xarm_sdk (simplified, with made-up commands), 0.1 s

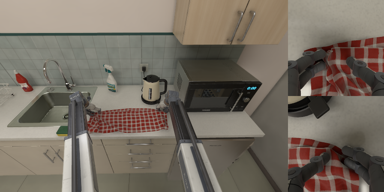R 777 -10 25, 32 22 -92, 17 -97 -17, 22, tips 0 -19 145, 12 18 147, -12 22 146. L 662 500 26, 35 -11 -93, 17 -97 18, 36, tips 0 27 146, 12 -26 147, -12 -26 146. Camera 46 15 763, 76 13 -63, 16 -99 0
right.set_servo_cartesian([777.3, -10.1, 24.7, -169.6, -20.6, 5.9])
right.set_gripper_position(146)
right.move_thumb(0.0, -18.9, 145.4)
right.move_index(11.5, 18.1, 146.6)
right.move_middle(-11.5, 21.6, 145.9)
left.set_servo_cartesian([662.2, 500.3, 26.1, 169.3, -18.6, 13.3])
left.set_gripper_position(240)
left.move_thumb(0.0, 26.6, 145.7)
left.move_index(11.5, -26.0, 146.9)
left.move_middle(-11.5, -26.2, 146.3)

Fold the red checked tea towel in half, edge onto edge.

right.set_servo_cartesian([777.5, -10.1, 23.1, -169.5, -20.5, 5.9])
right.set_gripper_position(151)
right.move_thumb(0.0, -18.4, 145.1)
right.move_index(11.5, 18.0, 146.7)
right.move_middle(-11.5, 23.3, 146.0)
left.set_servo_cartesian([671.7, 504.2, 24.4, 169.2, -18.5, 13.3])
left.set_gripper_position(243)
left.move_thumb(0.0, 26.7, 145.7)
left.move_index(11.5, -26.3, 146.9)
left.move_middle(-11.5, -26.3, 146.7)
